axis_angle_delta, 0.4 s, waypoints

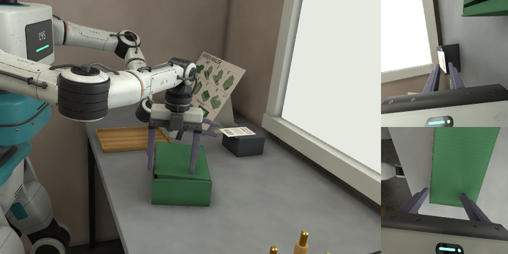R 506 -121 94, -3 0 -100, 100 -1 -3, 100. L 664 197 88, 93 23 -29, -26 -12 -96, 26. Base. Camera 472 -989 536, 8 93 -35, 99 -6 8

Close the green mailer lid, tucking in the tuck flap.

right position: -0.1 -0.1 -1.1; rotation: -0.13 0.95 -0.29 1.4
left position: 0.3 -0.1 -0.3; rotation: 0.90 0.35 -0.25 1.3
base: 0.0 0.0 0.0
